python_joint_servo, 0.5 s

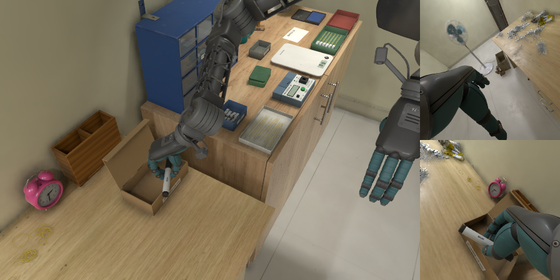R joints 14 56 -32 92 18 -76 90, 507 -500 71, 0 0 -100, 47 -88 0, 13, tips 15 31 124, 24 59 125, 7 60 125, -10 43 57. L joints 79 18 -84 114 44 -98 90, 457 -47 315, 0 0 -100, -100 0 0, 96, tips 15 12 123, 21 -106 124, 4 -106 125, -13 -107 122. Torso joints 441. Base. Camera 934 -108 786, -60 -36 -72, -51 86 -1
right.servo_j([0.251, 0.974, -0.562, 1.614, 0.306, -1.329, 1.574])
right.gripper.move(0.013)
right.move_thumb(0.015, 0.031, 0.124)
right.move_index(0.024, 0.059, 0.125)
right.move_middle(0.007, 0.060, 0.125)
right.move_ring(-0.010, 0.043, 0.057)
left.servo_j([1.379, 0.313, -1.472, 1.989, 0.771, -1.710, 1.575])
left.gripper.move(0.096)
left.move_thumb(0.015, 0.012, 0.123)
left.move_index(0.021, -0.106, 0.124)
left.move_middle(0.004, -0.106, 0.125)
left.move_ring(-0.013, -0.107, 0.122)
torso.move(0.441)
base.move(0.000, 0.000, 0.000)

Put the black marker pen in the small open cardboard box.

right.servo_j([0.118, 1.113, -0.521, 1.648, 0.371, -1.169, 1.559])
right.gripper.move(0.000)
right.move_thumb(0.016, 0.039, 0.122)
right.move_index(0.023, 0.056, 0.124)
right.move_middle(0.006, 0.056, 0.124)
right.move_ring(-0.010, 0.042, 0.060)
left.servo_j([1.379, 0.312, -1.472, 1.988, 0.771, -1.710, 1.576])
